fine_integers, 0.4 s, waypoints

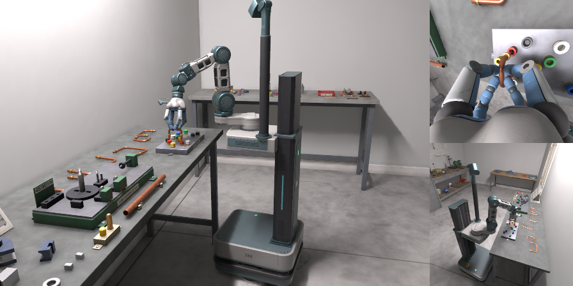R 380 358 129, -5 38 -92, -60 -75 -28, 18, tips 0 -17 157, 18 0 157, 0 19 157, -17 0 156. Base. Camera -564 1973 606, 38 -88 -29, -92 -40 -2
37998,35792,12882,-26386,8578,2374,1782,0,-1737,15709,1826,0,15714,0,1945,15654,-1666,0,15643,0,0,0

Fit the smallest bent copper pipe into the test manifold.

38208,35630,11677,-26387,8636,2326,311,0,-551,15076,28,-100,14809,200,345,14854,-166,-100,14843,2,0,-6
